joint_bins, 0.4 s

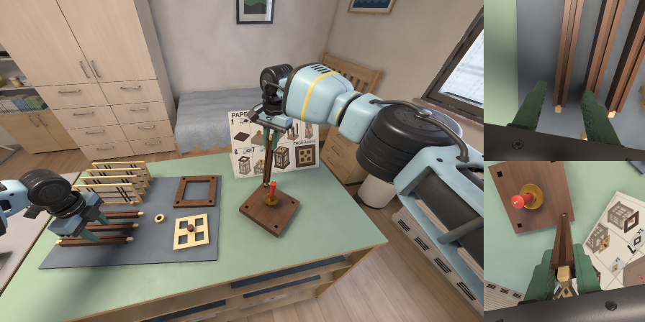R joints 111 5 -92 40 -86 93 -106, 637 -110 251, -1 -2 -100, 64 77 -2, 22. L joints 103 73 -107 103 86 -68 -63, 427 430 88, 3 -4 -100, 100 -7 3, 42. Torso joints 478. Base. Camera 147 -2 607, 75 -2 -66, -2 -100 0

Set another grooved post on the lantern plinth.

128 128 128 128 128 128 128 3 120 124 124 117 124 134 137 98 128 128 128 128
